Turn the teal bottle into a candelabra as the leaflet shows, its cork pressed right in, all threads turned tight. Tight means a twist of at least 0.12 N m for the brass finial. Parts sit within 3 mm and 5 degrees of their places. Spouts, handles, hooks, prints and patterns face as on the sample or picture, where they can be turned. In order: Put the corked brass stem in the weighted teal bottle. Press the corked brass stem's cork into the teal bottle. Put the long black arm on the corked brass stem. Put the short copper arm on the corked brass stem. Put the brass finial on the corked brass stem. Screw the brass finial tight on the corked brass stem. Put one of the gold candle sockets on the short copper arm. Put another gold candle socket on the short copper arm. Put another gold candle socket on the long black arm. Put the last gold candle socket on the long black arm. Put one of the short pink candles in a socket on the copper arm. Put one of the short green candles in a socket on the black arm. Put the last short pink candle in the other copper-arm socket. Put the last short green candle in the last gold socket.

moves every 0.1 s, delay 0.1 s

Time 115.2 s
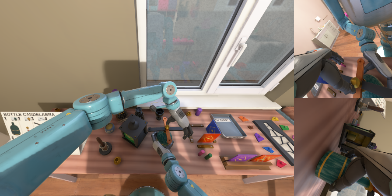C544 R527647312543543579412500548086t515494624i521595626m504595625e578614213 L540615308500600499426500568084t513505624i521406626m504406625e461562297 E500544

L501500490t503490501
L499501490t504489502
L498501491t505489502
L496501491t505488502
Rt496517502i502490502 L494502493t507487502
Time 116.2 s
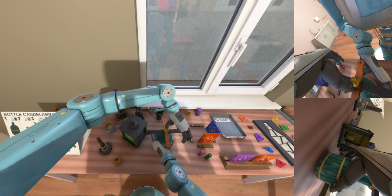C544 R527646313543543580412498548086t514494624i520595626m503595625e578614213 L536615304499600501427499568079t513500624i521406626m504406625e455563298 E500544

L495504503t508492501e495499501
hold
Rt502517502 Lt507496501
Lt506497501
Lt505499501
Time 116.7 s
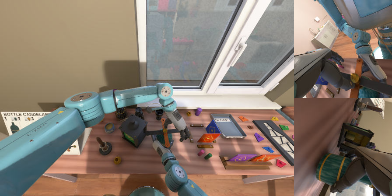C544 R527646313543542580412499548086t512494624i520595626m503595625e578614213 L535615305499600500427499568074t517495625i521406626m504406625e454562299 E500544

Rt504517503 L498504499t501496500i500502500m500503500
L494504505t498493499i500507500m500508500
L489503511t498492499i500511500m500512500
L487503516t500491500i500511500m500512500
Rt505517502i499490501 L486503517t503490500i500511500m500512500
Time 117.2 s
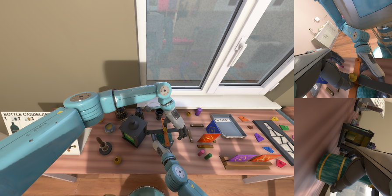C544 R527646313543542580412499547086t512494624i521595626m504596625e578614213 L533615307500600500427500568063t512490624i521412626m504413625e453562299 E500544

R502502500499501500500 L488502514t504490500i500511500m500512500
R500500500 L492500509500497500500t502504500i500512500m500511500
L497499504500485500500t501499500i500502500m500501500
L499500502500471500500t501493499i500505499m500502499
L500501501500461500500t500496500i500503500m500502500e465497502
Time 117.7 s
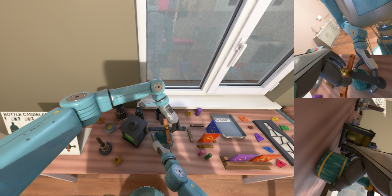C544 R527647313543544579412500548086t516495624i521596626m504596625e578614213 L528615313500600499421500562041t515485625i521428626m504429625e449562299 E500544

L500500500500457501500t500496500
L501499499500455500500i500501500m499500500e474495500
L501500498500455500500t500491499i500505499m500502499e481514494
L501501498500454500500t499500500i500501500m500501500e492531489
L501501501500451500500t500495499i500504499m500503500
